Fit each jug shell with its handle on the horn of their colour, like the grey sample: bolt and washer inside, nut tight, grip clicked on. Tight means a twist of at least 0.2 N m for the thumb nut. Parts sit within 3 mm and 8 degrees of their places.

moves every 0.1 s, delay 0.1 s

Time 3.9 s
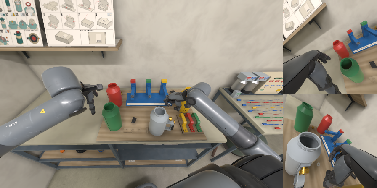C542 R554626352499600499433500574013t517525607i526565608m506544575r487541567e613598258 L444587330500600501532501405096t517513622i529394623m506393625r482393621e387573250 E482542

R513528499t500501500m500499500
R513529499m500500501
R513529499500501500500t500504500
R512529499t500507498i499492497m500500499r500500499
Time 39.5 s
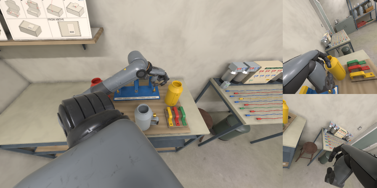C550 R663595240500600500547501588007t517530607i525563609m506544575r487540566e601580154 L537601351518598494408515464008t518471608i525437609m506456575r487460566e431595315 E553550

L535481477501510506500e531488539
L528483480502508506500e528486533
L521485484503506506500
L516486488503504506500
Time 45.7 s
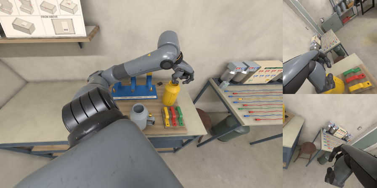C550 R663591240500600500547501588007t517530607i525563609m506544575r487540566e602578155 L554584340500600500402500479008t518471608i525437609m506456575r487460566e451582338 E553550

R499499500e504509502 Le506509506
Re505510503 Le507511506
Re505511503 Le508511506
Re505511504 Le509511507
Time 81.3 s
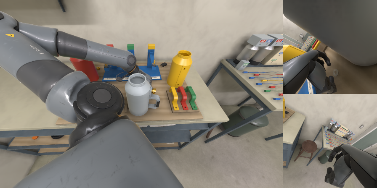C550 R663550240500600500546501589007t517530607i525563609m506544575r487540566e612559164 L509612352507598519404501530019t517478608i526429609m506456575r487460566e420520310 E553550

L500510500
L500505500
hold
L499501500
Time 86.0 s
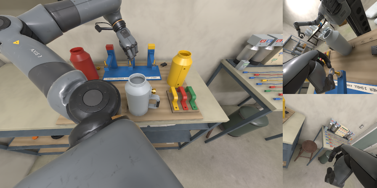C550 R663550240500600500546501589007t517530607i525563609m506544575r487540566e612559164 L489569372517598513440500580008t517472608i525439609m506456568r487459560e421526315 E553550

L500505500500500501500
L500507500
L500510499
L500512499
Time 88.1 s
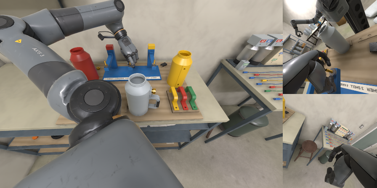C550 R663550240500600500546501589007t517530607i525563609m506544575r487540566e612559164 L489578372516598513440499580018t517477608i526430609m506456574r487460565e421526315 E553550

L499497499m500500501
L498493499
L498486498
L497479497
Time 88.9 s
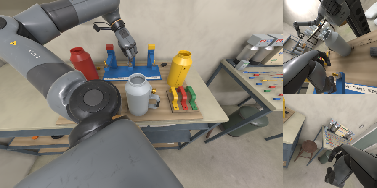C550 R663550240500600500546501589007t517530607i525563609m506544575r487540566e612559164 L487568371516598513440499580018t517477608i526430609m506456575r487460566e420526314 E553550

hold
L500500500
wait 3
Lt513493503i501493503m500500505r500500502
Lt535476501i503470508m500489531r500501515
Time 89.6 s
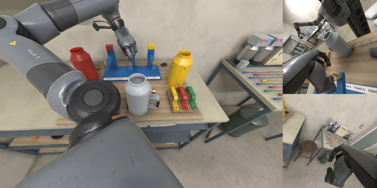C550 R663550240500600500546501589007t517530607i525563609m506544575r487540566e612559164 L487567371516598513440499580018t518477608i526430609m506456575r487460566e420526314 E553550

Lt547457490i505445500m500446550r499475546
Lt537443474i506442487m500403528r494424546
Lt507441465i505458480m500404494r492403518
Lt492460474i502481486r492420484
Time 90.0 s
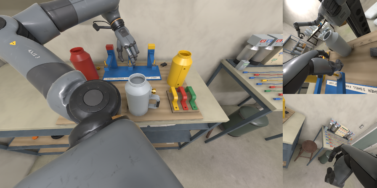C550 R663550240500600500546501589007t517530607i525563609m506544575r487540566e612559164 L487567371516598513440499580035t571428594i532370608m506384625r484415621e420526314 E553550

Li500496496m500488492r497471485
Lt495496500i500503503m500508507r499493494
Lt495506509i499510509m500549521r503526515
Lt490514515i498521516m500593498r507576509
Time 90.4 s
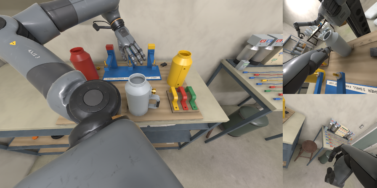C550 R663550240500600500546501589007t517530607i525563609m506544575r487540566e612559164 L487567371516598513440499580023t561400577i533361601m506359612r479363604e420526314 E553550

Lt480519515i497525517m500592457r508597471
Lt481516510m500557443r505571445
Lt485511505m500516461r501526449
Lt493506502i499505502m500502487
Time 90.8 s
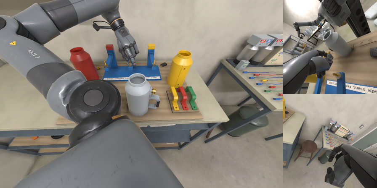C550 R663550240500600500546501589007t517530607i525563609m506544575r487540566e612559164 L487567371516598513440499580000t540418593i530387619m506460575r487463574e420526314 E553550

Lt497502500m500500493r500499492
Lt499501500m500499495r500499497
L499499501499498500500
L499497503498495500500
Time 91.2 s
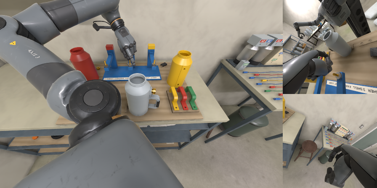C550 R663550240500600500546501589007t517530607i525563609m506544575r487540566e612559164 L487567371516598513440500580000t536422594i530390620m506460565r487463560e420526314 E553550

L498496507496491499500
L497496510494488499500
L497496511492485500500
L497496512492483500500
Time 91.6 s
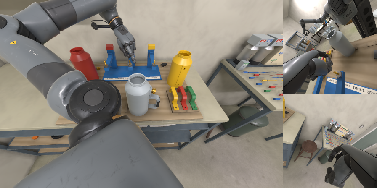C550 R663550240500600500546501589007t517530607i525563609m506544575r487540566e612559164 L486566374515599508429506570000t536422594i530390620m506459565r487462560e421525315 E553550

L497496512492483500500e501502502
L496496512492483501500
L496496513492483501500
L496497513492483502500
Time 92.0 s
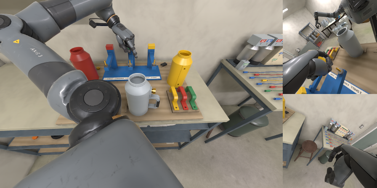C550 R663550240500600500546501589007t517530607i525563609m506544575r487540566e612559164 L485564379514599499413513548000t536422594i530390620m506459565r487462560e421525316 E553550

L496497512492483502500
L497496512493483502500
L497496513493482503500
L496496512492483503500
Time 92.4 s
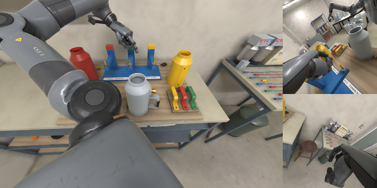C550 R663550240500600500546501589007t517530607i525563609m506544575r487540566e612559164 L483562384512599490404514523000t536422594i530390620m506459565r487462560e422524317 E553550

L496496513493483503500
L496497513493483504500
L496497512493483505500
L497496512493483505500
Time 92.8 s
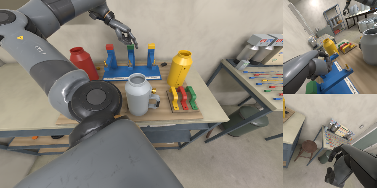C550 R663550240500600500546501589007t517530607i525563609m506544575r487540566e612559164 L481561389511598481401510496000t536422594i530390620m506459565r487462560e423523318 E553550

L497497512493483505500
L497497512493483505500
L496497513493484506500
L496496513493484506500
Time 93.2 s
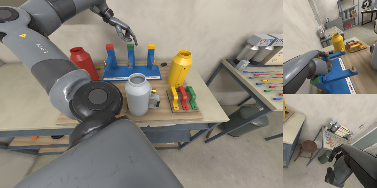C550 R663550240500600500546501589007t517530607i525563609m506544575r487540566e612559164 L480559394509596473405501470000t536422594i530390620m506459565r487462560e425522320 E553550

L496496512493484507500
L496497512493484507500
L497497512493484508500
L497497512494484508500
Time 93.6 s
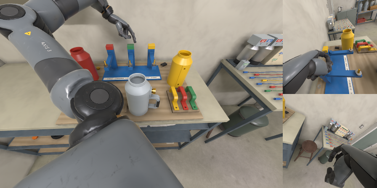C550 R663550240500600500546501589007t517530607i525563609m506544575r487540566e612559164 L478558399508593464415487449000t536422594i530390620m506459565r487462560e428522323 E553550

L496497513494484508500
L496497512493484509500
L496497512493484509500
L497497512494485509500
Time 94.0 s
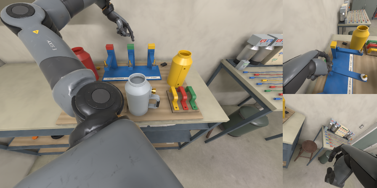C550 R663550240500600500546501589007t517530607i525563609m506544575r487540566e612559164 L476556404506589456432471433000t536422594i530390620m506459565r487462560e432522327 E553550

L497497512494485510500
L497498512494485511500
L497502513494486511500
L496507513494486511500
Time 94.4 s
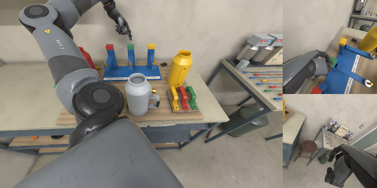C550 R663550240500600500546501589007t517530607i525563609m506544575r487540566e612559164 L475555409504586448454456423000t536422594i530390620m506459565r487462560e438524333 E553550

L496513512494486511500
L496518511494486511500
L497522511495488511500
L497524510495489510500
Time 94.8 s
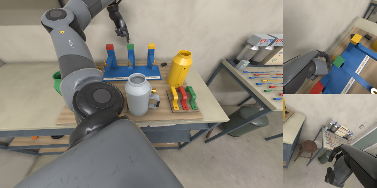C550 R663550240500600500546501589007t517530607i525563609m506544575r487540566e612559164 L473561414502581441479443421000t536422594i530390620m506459565r487462560e445528339 E553550

L498525508496492508500
L498525506498494506500
L498525503499496504500
L499525502499498502500
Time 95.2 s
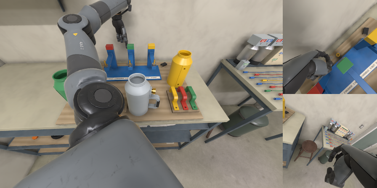C550 R663550240500600500546501589007t517530607i525563609m506544575r487540566e611559164 L472572417501578437495437423000t536422594i530390620m506459565r487462560e449531342 E553550

L500525501499498501500
L500525502500498502500
L499525502500498502500e501502501
L499524502499498502500e504502501
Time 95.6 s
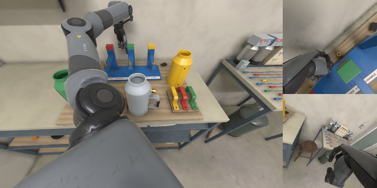C550 R663550240500600500546501589007t517530607i525563609m506544575r487540566e612558164 L472583418501577436499436423000t536422594i530390620m506459565r487462560e450533343 E553550

L499522502
L499521501500499501500
L499516501500499501500
L500509501500499501500
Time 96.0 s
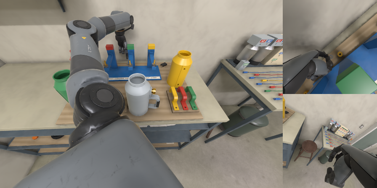C550 R663550240500600500546501589007t517530607i525563609m506544575r487540566e611559164 L472593419500576435502435424000t536422594i530390620m506459565r487462560e451535344 E553550

hold
hold
L500500499
hold
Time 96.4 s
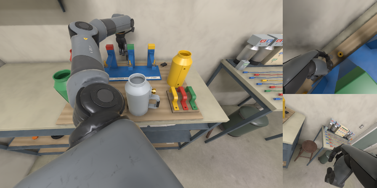C550 R663550240500600500546501589007t517530607i525563609m506544575r487540566e611559164 L472594419500576435503435424000t536422594i530390620m506459565r487462560e451535344 E553550

L500500500
hold
L500503500
L500508500
L501514500
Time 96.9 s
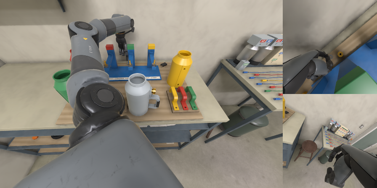C550 R663550240500600500546501589007t517530607i525563609m506544575r487540566e611559164 L472596419500576435503435424000t536422594i530390620m506459565r487462560e451536344 E553550

L501516500
L501515500
L500510500
L500506500
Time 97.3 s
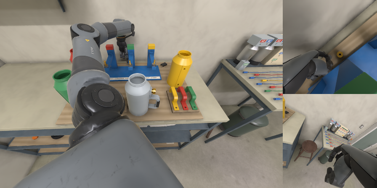C550 R663550240500600500546501589007t517530607i525563609m506544575r487540566e612559164 L472602419500576435503435424000t536422594i530390620m506459565r487462560e452537344 E553550

L499504500
L497502500
L494502499
L490501499
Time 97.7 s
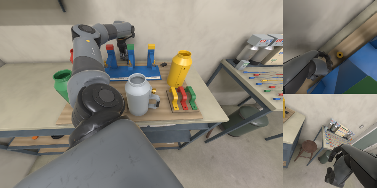C550 R663550240500600500546501589007t517530607i525563609m506544575r487540566e611559164 L472603419501576436502436424000t536422594i529391621m506459565r487462560e451537344 E553550

L485501499
L479501499i500499500
L476501499
L479501499
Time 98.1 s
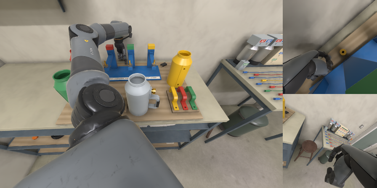C550 R663550240500600500546501589007t517530607i525563609m506544575r487540566e611559164 L465603419501576436502436424000t536422594i529391621m506459565r487462560e449537343 E553550

L484501499i500498500
L488501499
L492501499i500498499
L495499500i500497499
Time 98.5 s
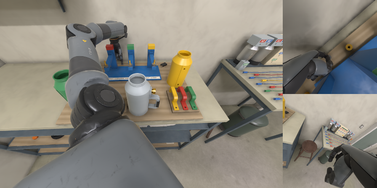C550 R663550240500600500546501589007t517530607i525563609m506544575r487540566e611559164 L459603419501576436502436424000t536422594i529391621m506459565r487462560e448537343 E553550

L497496500
L500488500
L501482500
L500481499
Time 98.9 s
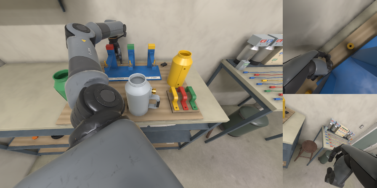C550 R663550240500600499546501589007t517530607i525563609m506544575r487540566e612559164 L458600418500576435503435424000t536422594i530388620m506459565r487462560e448536342 E553550

R500500499500501500500 L501485499i500501500
L501492500
Li500501500
Li500501500
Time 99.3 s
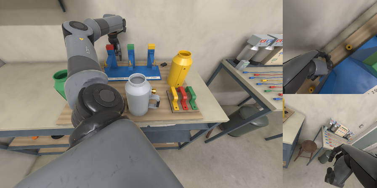C550 R663550240500600499547501588007t517530607i525563609m506544575r487540566e611559164 L459594418500576435503435424000t536422594i530389620m506459565r487462560e447535342 E553550

L500500500
L500499500
L499496500
L499493500
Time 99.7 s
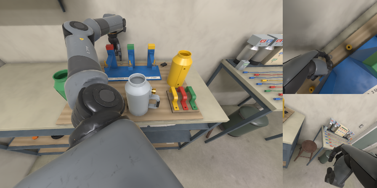C550 R663550240500600499547501588007t517530607i525563609m506544575r487540566e611559164 L459594418500576435503435424000t536422594i530390621m506459565r487462560e447535342 E553550

L499486500
R500500500 L500480500
L500474499
L500472499
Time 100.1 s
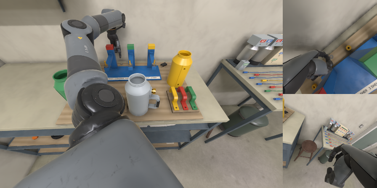C550 R663550240500600499547501588007t517530607i525563609m506544575r487540566e611559164 L458586418500576435503435424000t536422594i530390621m506459565r487462560e447533342 E553550

L500473500
L500477500499500501500
L500484500
L501490500
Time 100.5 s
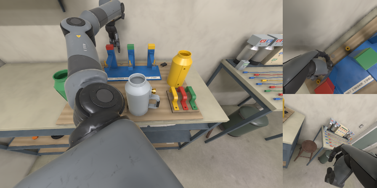C550 R663550240500600499547501588007t517530607i525563609m506544575r487540566e611559164 L458576418500576435503435424000t536422594i530390621m506459565r487462560e449532342 E553550

hold
hold
hold
R500499500 L500499500
Re501502502 Le502502500
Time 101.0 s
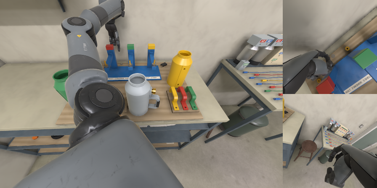C550 R663550240500600499547501588007t517530607i525563609m506544575r487540566e612559164 L458575418500576435503435424000t536422594i530390621m506459565r487462560e450532342 E553550

Re502505504 Le503506500
Re503506505 Le504511501
Re503506506 Le506514502
Re503507507 Le508516502
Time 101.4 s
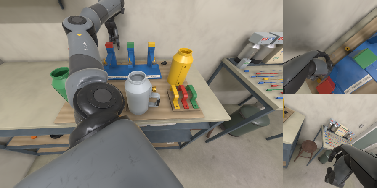C550 R663545240500600499547501588007t517530607i525563609m506544575r487540566e613556166 L458570418500576435503435424000t536422594i530390621m506459565r487462560e451531343 E553550

Re503508507 Le509516503
Re503507507 Le510515503
R500500500e502506505 L500500500e510512503
Re501505504 Le508509502
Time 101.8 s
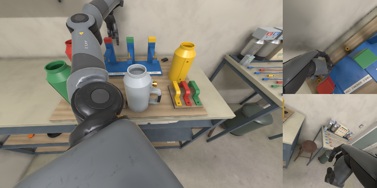C550 R663537240500600499547501588007t517530607i525563609m506544575r487540566e614552169 L458562418500576435503435424000t536422594i530390621m506459565r487462560e455530344 E553550

Re501503502 Le505505501
hold
hold
hold
Lt500502502
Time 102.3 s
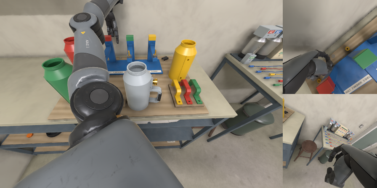C550 R663536240500600499547501588007t517530607i525563609m506544575r487540566e614551170 L458561418500576435503435424000t536422594i530390621m506459565r487462560e457530345 E553550

Lt499516516i500501501m500500501
Lt493544529i499503502m500499505r500499502
Lt488570528i499504503m500498507r500499504
Lt485571513m500499506r500498506
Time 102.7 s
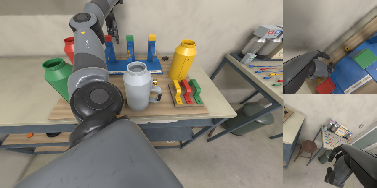C550 R663536240500600499547501588007t517530607i525563609m506544575r487540566e614551169 L458561418500576435503435424019t530461622i529392622m506459569r487462562e457530345 E553550

Lt487552499m500498505
Lt492527495i500502501m500498504
Lr500499501
hold
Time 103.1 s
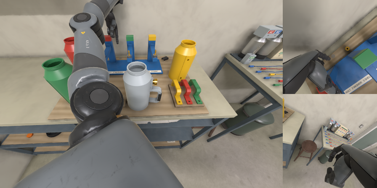C550 R663536240500600499547501588007t517530607i525563609m506544575r487540566e614551169 L458561418500576435503435424070t518512622i529395624m506456575r487460566e457530345 E553550

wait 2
Lt500489502i500504501
Lt499484501i499509501
Lt500483497i499511501
Lt500487492i499512498
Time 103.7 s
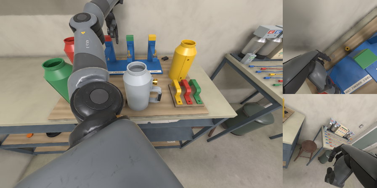C550 R663536240500600499547501588007t517530607i525563609m506544575r487540566e614551169 L458561418500576435503435424051t517498623i528404625m506456575r487460566e457530345 E553550

Lt500487485i499512493
Lt500489488i499512487
Lt500490492i499511486
Lt500497497i499510491
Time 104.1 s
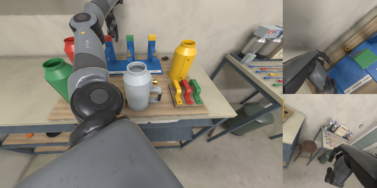C550 R663536240500600499547501588007t517530607i525563609m506544575r487540566e614551169 L458561418500576435503435424028t517483608i527421613m506456575r487460566e457530345 E553550

Lt500496499i500503496
Li500503499
Lt500499500
Lt500498499i500504499m500500498r500500498
Lt500499500i500503500m500500499r500500501
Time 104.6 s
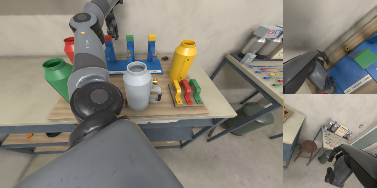C550 R663536240500600499547501588007t517530607i525563609m506544575r487540566e614551169 L458561418500576435503435424021t517479607i526427609m506456575r487460566e457530345 E553550

Lr500500501
Lt500501501m500500501
Lt500501500i500501500
L501499499501501499500t499500500i500500501
L505496498502502498500t500499500i500499500
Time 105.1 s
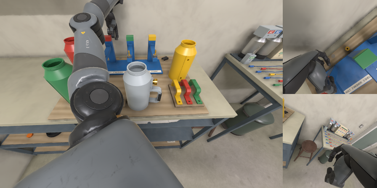C550 R663536240500600499547501588007t517530607i525563609m506544575r487540566e614551169 L459561418500576435502435424020t517479608i526429609m506456575r487460567e456530344 E553550

L511491496503504496500i500499500
L518484492504507494500
R500500499 L524479489506510492500
L528477488508512491500
